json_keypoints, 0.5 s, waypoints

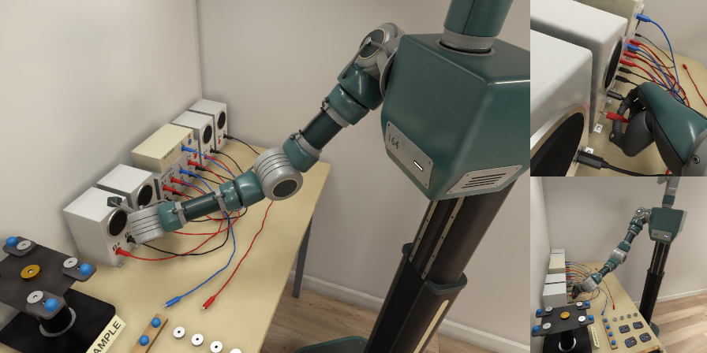R 568 -333 29, 26 -32 -91, -59 -80 10, 2, tips 18 34 106, 18 57 108, 7 45 63, -10 43 56, -22 41 51. Base. Camera 475 440 776, -22 -77 -60, -97 25 4
{"arm": {"points": [536.7, -295.5, 138.2, 574.8, -324.6, 27.7, 561.8, -342.1, 30.0], "thumb": [18.1, 34.1, 106.1], "index": [18.4, 57.1, 107.9], "middle": [6.8, 45.0, 63.5], "ring": [-9.9, 43.4, 55.9], "little": [-21.7, 41.4, 51.3]}, "base": [0.0, 0.0, 0.000]}

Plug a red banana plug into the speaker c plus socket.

{"arm": {"points": [539.4, -297.7, 138.7, 577.2, -327.3, 28.3, 565.0, -343.7, 30.4], "thumb": [18.1, 36.3, 104.8], "index": [18.6, 53.8, 106.3], "middle": [6.8, 45.1, 63.3], "ring": [-10.1, 42.9, 56.4], "little": [-21.1, 41.0, 51.8]}, "base": [0.1, -0.1, 0.000]}
